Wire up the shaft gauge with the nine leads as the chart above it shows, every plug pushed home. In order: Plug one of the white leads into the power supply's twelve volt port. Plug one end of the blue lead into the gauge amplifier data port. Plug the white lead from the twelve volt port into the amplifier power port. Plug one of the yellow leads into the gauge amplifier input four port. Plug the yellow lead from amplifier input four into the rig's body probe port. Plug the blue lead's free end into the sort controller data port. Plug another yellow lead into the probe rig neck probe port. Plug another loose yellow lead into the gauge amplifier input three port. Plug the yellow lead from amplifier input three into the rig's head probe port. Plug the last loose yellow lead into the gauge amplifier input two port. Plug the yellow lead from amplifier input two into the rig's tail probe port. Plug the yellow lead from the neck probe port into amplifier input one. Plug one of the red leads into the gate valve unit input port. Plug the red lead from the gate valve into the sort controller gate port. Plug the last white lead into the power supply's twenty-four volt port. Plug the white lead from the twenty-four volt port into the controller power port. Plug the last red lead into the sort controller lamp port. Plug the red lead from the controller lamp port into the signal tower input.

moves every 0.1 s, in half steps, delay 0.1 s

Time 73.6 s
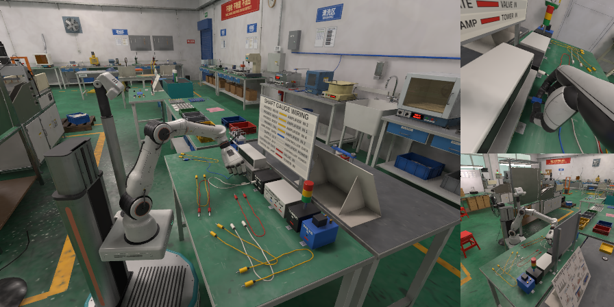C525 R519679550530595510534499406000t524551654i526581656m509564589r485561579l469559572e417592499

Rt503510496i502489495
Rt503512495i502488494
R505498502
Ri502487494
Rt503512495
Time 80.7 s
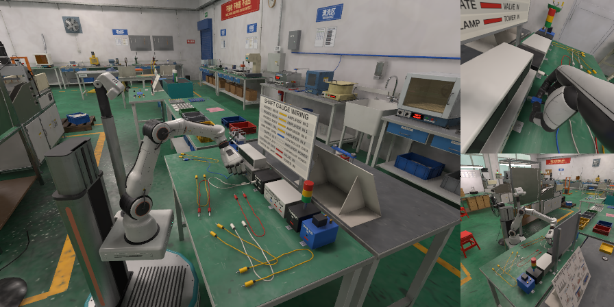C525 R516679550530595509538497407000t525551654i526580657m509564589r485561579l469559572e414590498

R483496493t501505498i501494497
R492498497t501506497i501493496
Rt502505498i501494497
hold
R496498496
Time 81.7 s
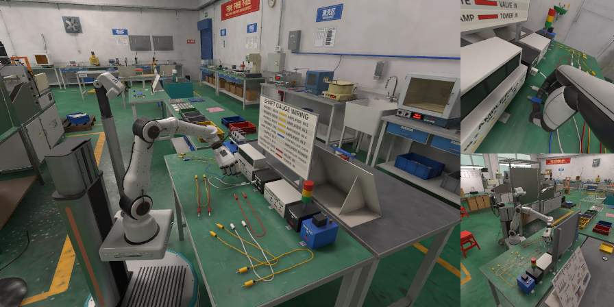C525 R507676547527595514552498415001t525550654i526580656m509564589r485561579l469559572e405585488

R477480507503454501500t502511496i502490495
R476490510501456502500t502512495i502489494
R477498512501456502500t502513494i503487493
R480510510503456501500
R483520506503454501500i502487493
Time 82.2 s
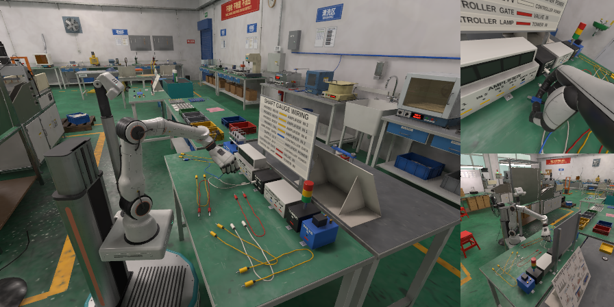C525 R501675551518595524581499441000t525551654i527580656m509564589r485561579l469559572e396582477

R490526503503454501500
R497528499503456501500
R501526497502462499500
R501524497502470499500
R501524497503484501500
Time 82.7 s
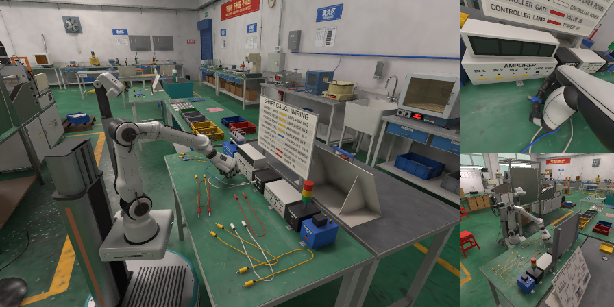C525 R499683552506595530598500479000t525551654i526580656m509564589r485561579l469559572e391581471

R500526496
R499516498
R499504498t501511495i502489494
Rt501507498i501493497
Rt501505498i501495497
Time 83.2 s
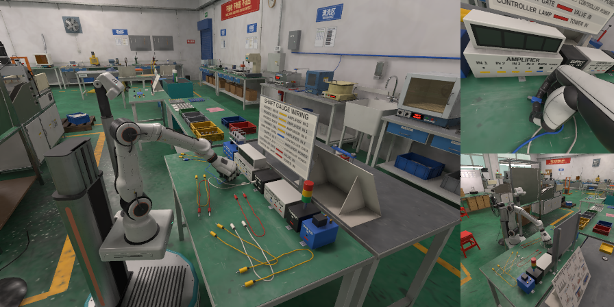C525 R499687552505595531598501481000t525551654i526580656m509564589r485561579l469559572e392581471

hold
Rt501504498i501495498
Rt500502499i500498499
Rt500499500i500500501l500500501
Rt500499500i500501500l500500501
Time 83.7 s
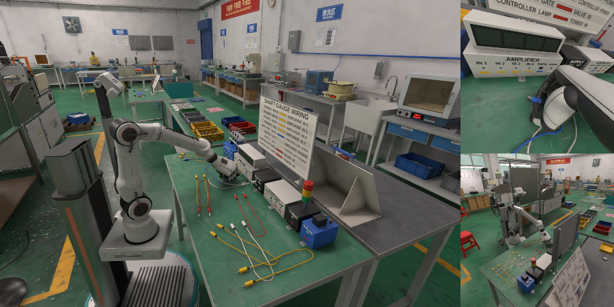C525 R499687552505595531598501481001t525550655i526581657m509564589r485561579l469559572e392581471

Rt500498500i500502500l501500500
Rt500498500i500502499l501500500
Rt500494500i499506499m500499503r500499502l501499501
Rt500496500m500499508r500500505l500500504
Rt500498500m500499508r500499506l501498505
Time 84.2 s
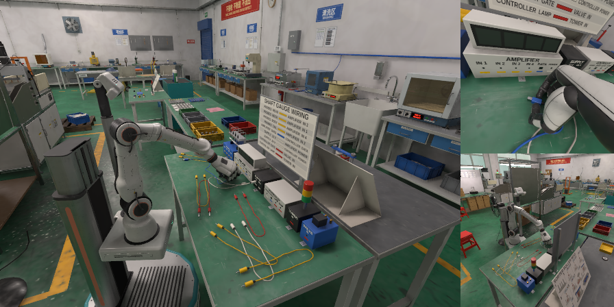C525 R499687552505595531598501481008t525546655i525586656m509563591r485561581l468559573e392581471

Rm499500509r501495507l501497508
R501498497499498498500m499499508r501496506l501497507
R505498497m500500503r500498506l500500504
R507496496500500500500m500500503r500501505l501500502
R509494496m500500503r500500503l501500502
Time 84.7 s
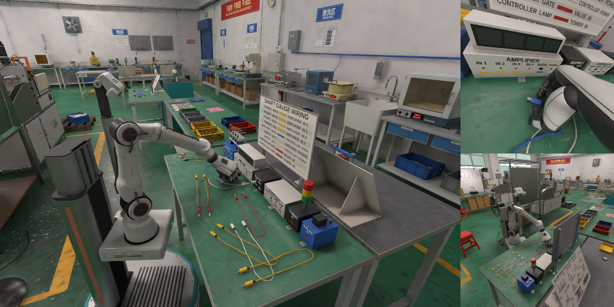C525 R500686552505595530598500482010t525545655i525589656m509562602r486557591l469556582e393582472

R509492496m500500503r500500502
R510490497m500500502l501500502
R512490496
R513492496m500500501
R513490496
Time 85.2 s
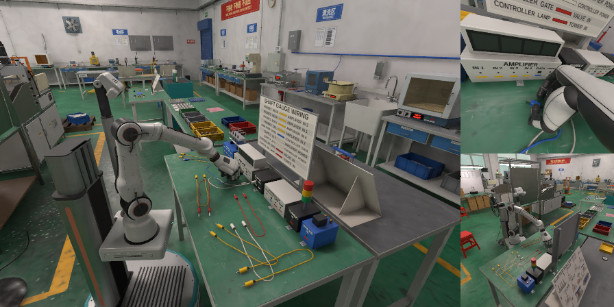C525 R503684551505595530598501482009t525545655i525589656m509562605r486557594l470556584e393582472

R507474496
R500452496
R496430488
R493422481497498499500
R491442473496498500500
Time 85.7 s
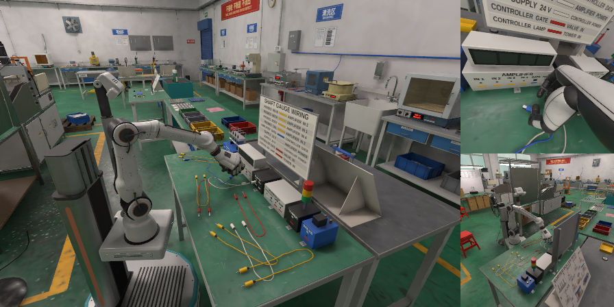C525 R503671549506595530598500482009t525545655i525589656m509562605r486557594l470556585e389581468

R490474467496498502500
R493502472
R495516480
R496514488
hold
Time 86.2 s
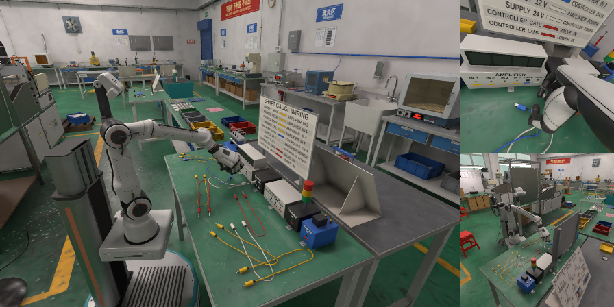C525 R501670543505596529599500483009t525545655i525589656m509562605r486557594l470556585e385582465

hold
hold
R496508513492498502500
R494518528485498501500
R492530542479498502500
R489538546475498504500
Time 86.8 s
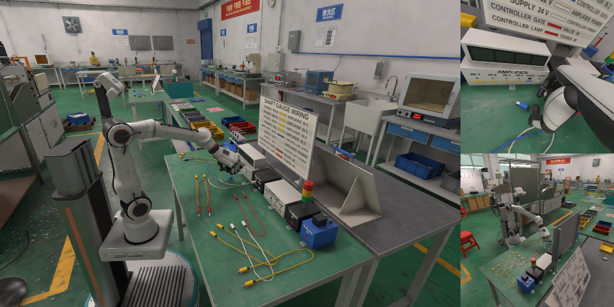C525 R501673547504598521599500484009t525545655i525589656m509562605r486557594l470556585e391581470

R491540536484498504500
R496536518
R498528505500498500500
R498520501
R499512498
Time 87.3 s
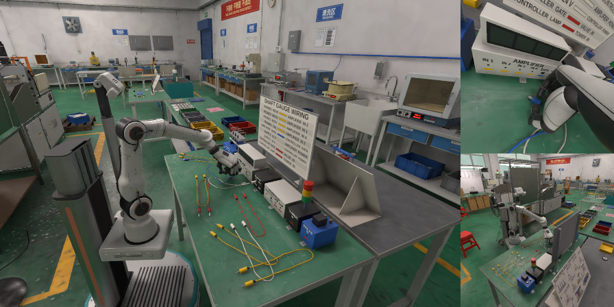C525 R499683553501599511599500486009t525545655i525589656m509562605r486557594l470556585e397582476

R498508496
hold
R501502497i500500501
R505502497
R507502496
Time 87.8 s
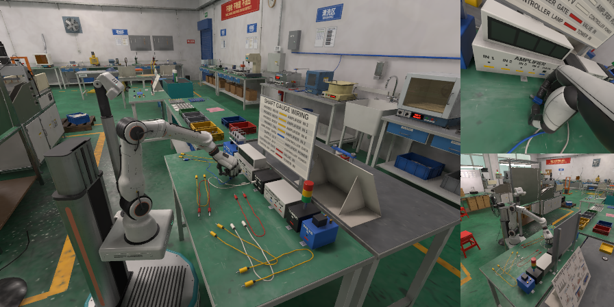C525 R499684553502599511599500486009t525545655i525588656m509562605r486557594l470556585e397582477

R507502496
R507504496
R507504496i499501502
R507504496
R507502496
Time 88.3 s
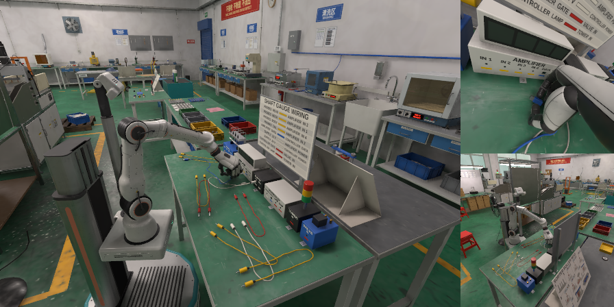C525 R502684552502599511599500486009t525545655i525589657m509562605r486557594l470556585e398582478

R510498497
R510490497i500499499
R509482496
R504466496
R502452495502500499500
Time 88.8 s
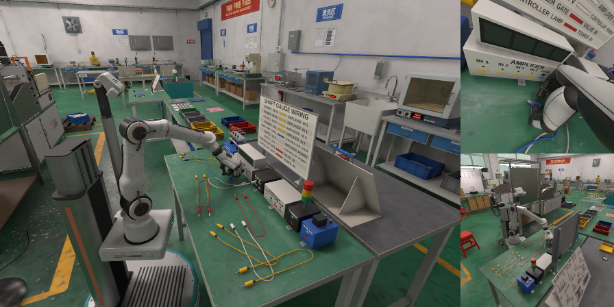C525 R504682552501599511599500486009t525545655i525589657m509562605r486557594l470556585e398582477

R497436486511500499500
R496428475519500497500
R497448463519500497500
R497478459517500498500
R497506468513502498500
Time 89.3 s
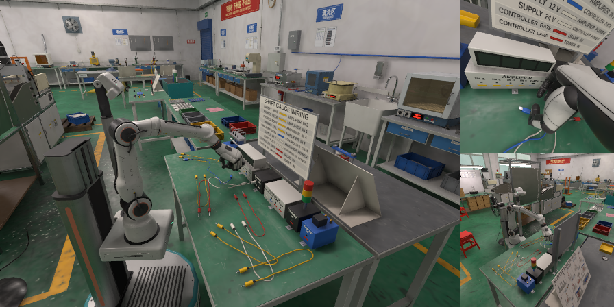C525 R504668547503597523599500486009t525545655i525589657m509562605r486557594l470556585e389581468

R498514479508502498500
R499512489
hold
hold
hold
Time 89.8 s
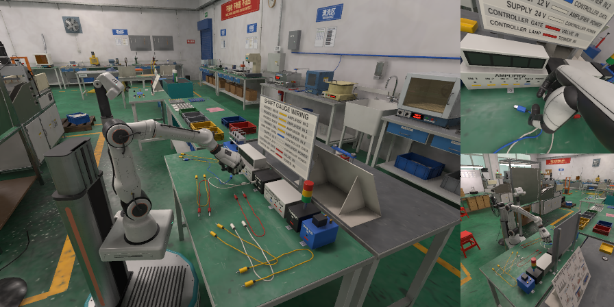C525 R504670544504596528599500485009t525545655i525589657m509562605r486557594l470556585e387581467

R494506510494498501500
R488518524486494503500
R482530540479492504500
R480536546477490503500
R483538533483494502500
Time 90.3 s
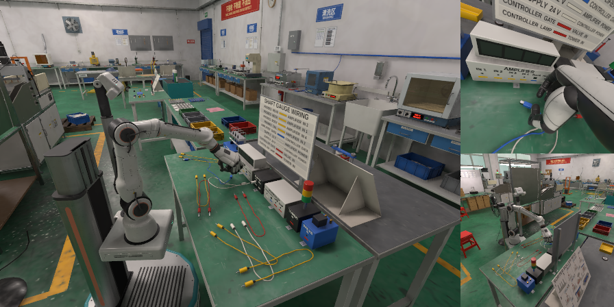C525 R501675549501599517599500489009t525545655i525589657m509562605r486557594l470556585e391581470

R490534516494498501500
R496528504
R499522498
R499514498
R499506498
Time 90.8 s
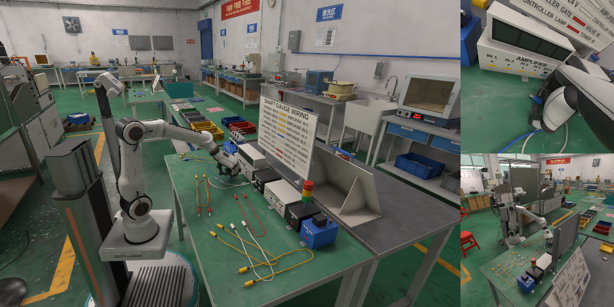C525 R499684553501599511600500491009t525545655i525588656m509562605r486557594l470556585e396582476

R499504498
hold
hold
R501502497i500501501
R504502498
R505502497
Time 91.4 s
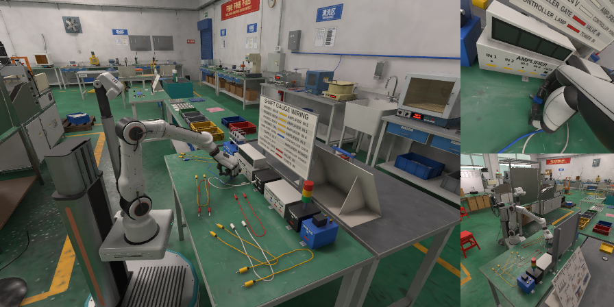C525 R499684553501599511600500491008t525545655i525587656m509562605r486557594l470556585e397582476

R505502497
R504502498i499502502
hold
Ri499503502
hold
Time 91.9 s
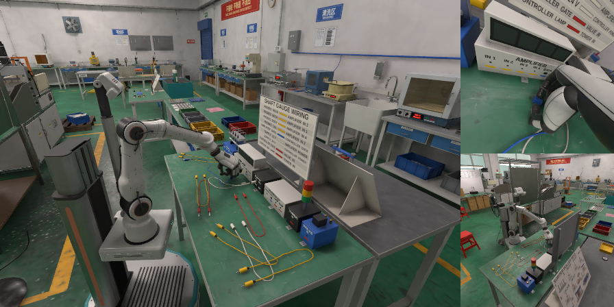C525 R500684553501599511600500491009t525545655i525588656m509562605r486557594l470556585e397582476

hold
hold
hold
R501504497
R505504497
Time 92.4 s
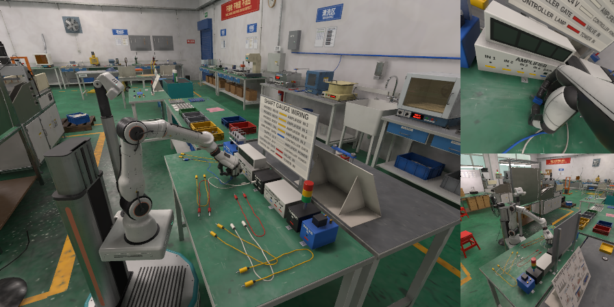C525 R501684553501599511600500491009t525545655i525589656m509562605r486557594l470556585e397582476

R505504497
R505504497
R505504497
R505500497i500499500
R504498498i500498499
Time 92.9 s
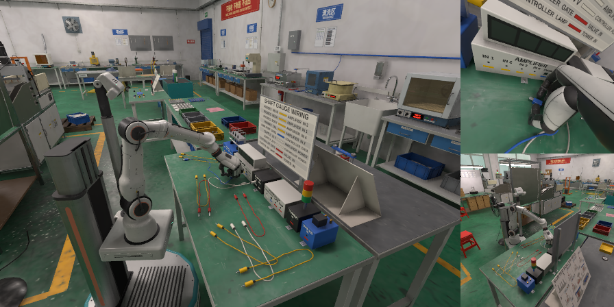C525 R502685553500599511600501491010t525545655i524590658m509562605r486557594l470556585e398582477

hold
hold
hold
R498490496
R501484497
R509488496496500500500
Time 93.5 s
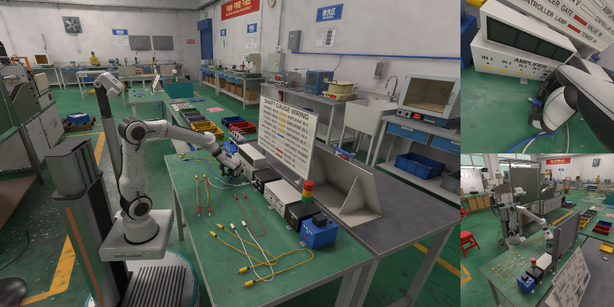C525 R503684552501599511600500491009t525545655i525589657m509562605r486557594l470556585e398582477

R517498494494500501500
R513506496496500500500
R504508496
R499506498
R499506498
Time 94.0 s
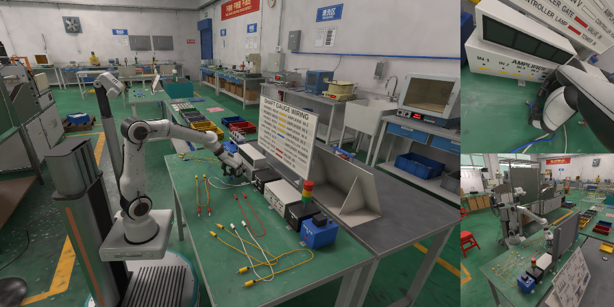C525 R505684552500600508600500491009t525545654i525589657m509562605r486557594l470556585e400583479

R499506498
Rt499499502
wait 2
R496506497t499498502
R492506497
R490506498
R490504498t499496503
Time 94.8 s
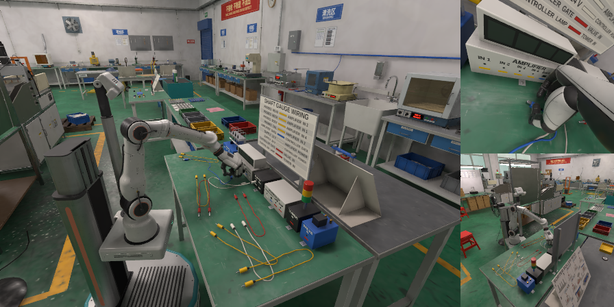C525 R505684552501600508600500491007t524547653i525589657m509562605r486557594l470556585e400583479

R490504498t500495503
R487506497
R487506497t500495503
R490508498
R493508499t500498502
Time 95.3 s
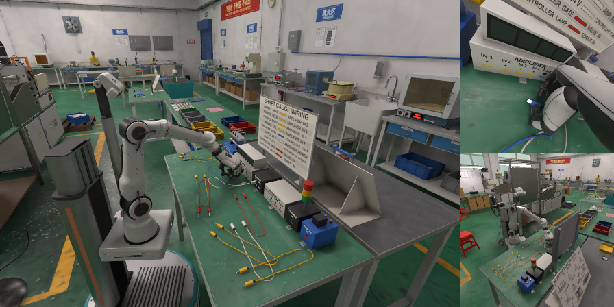C525 R502685552500600508600500491012t524542656i525589657m509562605r486557594l470556585e399582478

R493502499t500502499
hold
R497498499t500503498
hold
hold
R499490498
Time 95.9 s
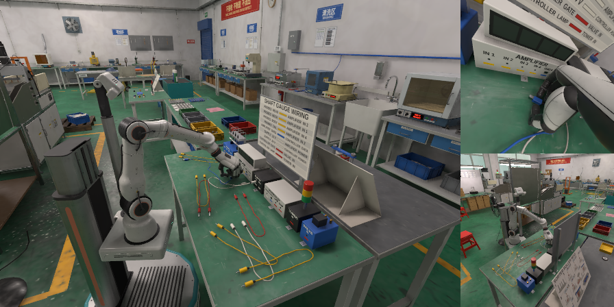C525 R501685552500600508600500491010t524545655i525589657m509562605r486557594l470556585e398582478

R498482496
R492484497509500500500
R488492499515500499500
R490500498
R496506500
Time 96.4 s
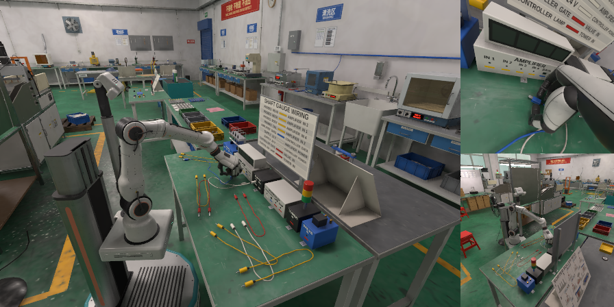C525 R500683552501599514600500491009t524545655i525589657m509562605r486557594l470556585e395582475

R497508499
R499506498
R501504497
R504504498
R505504497
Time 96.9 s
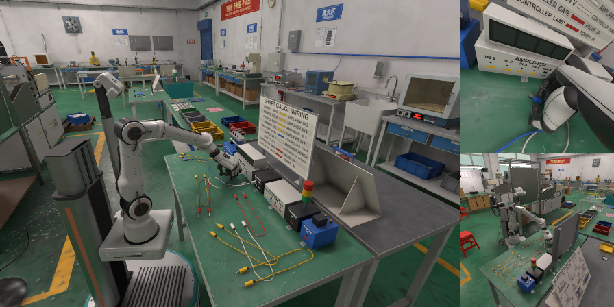C525 R500684553501599515600500491009t524545655i525588656m509562605r486557594l470556585e396582475

R505504497
R507504496
R505504497i499503502
R505506497
Ri499503503
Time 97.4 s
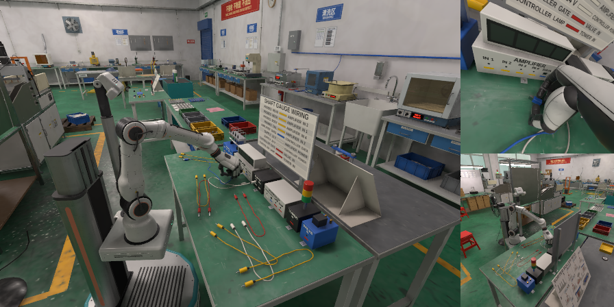C525 R502684552501599515600500491008t524545655i525587655m509562605r486557594l470556585e397582476

R501506497i499503503
hold
hold
Ri500498499
hold
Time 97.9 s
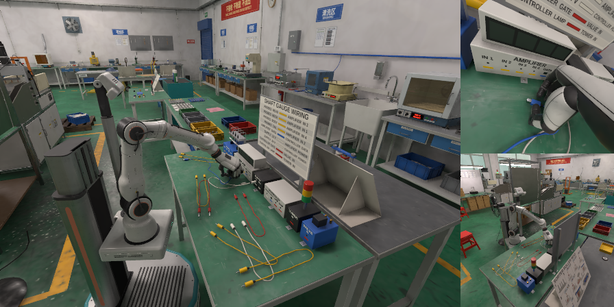C525 R502685552501599514600500491010t524545655i524590658m509562605r486557594l470556585e397582476

R501496497i500498498
R501486497i500499499
R497474499t500497500i500502499
R487464497t500492500i499508500
R480456496502498499500t499487501i498513501
R473458496504484500500t496484511i497516512
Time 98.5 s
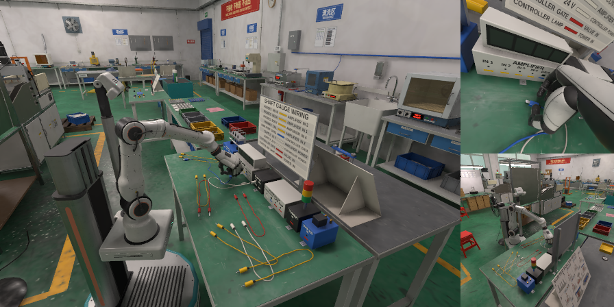C525 R501679552501599515600500491016t524540655i524594657m509562605r486557594l470556585e394582473

R470466495504474500500t494488512i498509510
R475474495504482500500t497494509i499505508
R480482496503492501500t498499503i500502503
R488490499t502499502
Rt501499501
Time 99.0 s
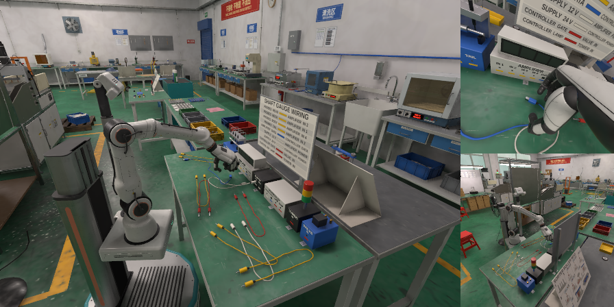C525 R494672552499598518600500505037t519526667i522608669m509562605r486557594l470556585e387581467

R499500498t502499501
Rt501499500
hold
hold
R501508502494500514500
R502516504490500525500
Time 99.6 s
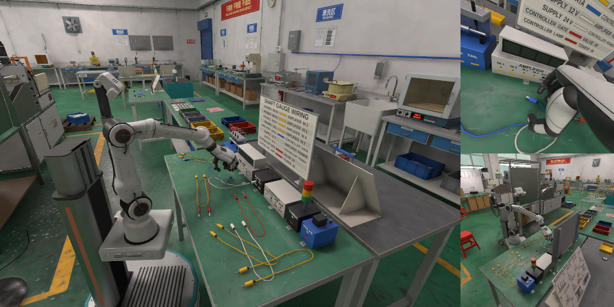C525 R494673552495599516600504505039t522525668i522608669m509562605r486557594l470556585e389581469

R501520506494500519500
R497518504
R496516500
R499514498500500500500
R499512498
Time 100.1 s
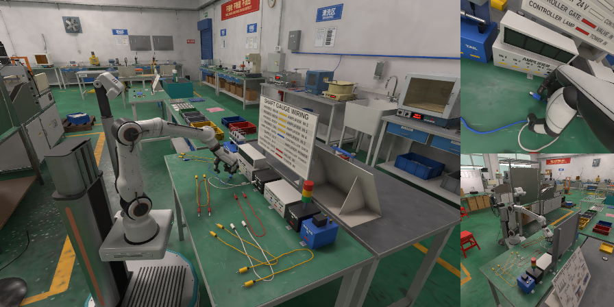C525 R493678553487598513599513505039t522525668i522608669m509562605r486557594l470556585e394582473

R499510498500500500500
R499508498
R501504497
R501504497
R504502498
